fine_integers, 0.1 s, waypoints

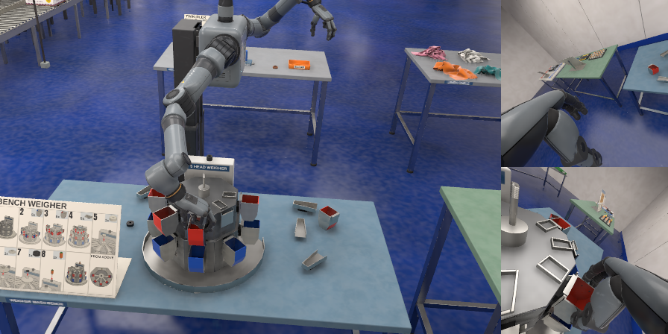R 81 -788 953, -1 3 -100, 100 5 -1, 47, tips 16 14 124, 26 77 125, 6 77 124, -14 43 57. L 469 280 1313, 1 1 -100, -86 51 0, 69, tips 17 -4 124, 27 -89 125, 6 -89 125, -13 -40 67. Base. Camera 315 -1935 1865, -6 86 -51, 99 9 5
8069,-78765,95335,-21429,-22627,-214,4659,1599,1353,12351,2625,7666,12467,560,7658,12444,-1358,4310,5670,46898,28043,131275,-15537,27180,101,6913,1697,-359,12366,2743,-8919,12486,560,-8924,12459,-1312,-4046,6667,0,0,0

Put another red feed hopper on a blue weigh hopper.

8078,-78786,95521,-21431,-22620,-208,3234,1600,1853,12351,2625,7466,12467,560,7358,12444,-1349,4319,5672,46934,28000,131271,-15550,27200,114,6943,1712,-375,12357,2764,-8889,12485,560,-8894,12462,-1333,-4022,6579,0,0,-2
